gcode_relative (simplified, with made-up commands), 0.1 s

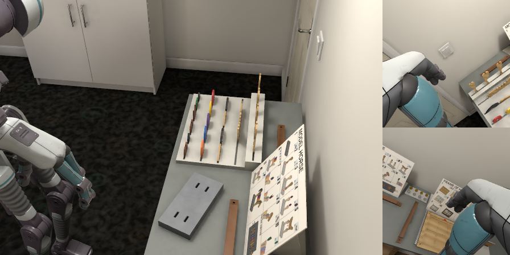R 600 -479 532, 0 0 -100, 100 0 0, 119, tips 21 -14 152, 30 130 154, 6 130 155. L 595 617 545, 0 -1 -100, -100 -2 1, 119, tips 21 14 152, 30 -130 154, 6 -130 154. Base. Camera 1032 -919 1152, -24 72 -65, 95 30 -2

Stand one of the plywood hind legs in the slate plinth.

T2 G91 G1 X-2.1 Y4.7 Z-7.9 A-0.3 B0.1 C0.7 S119.0
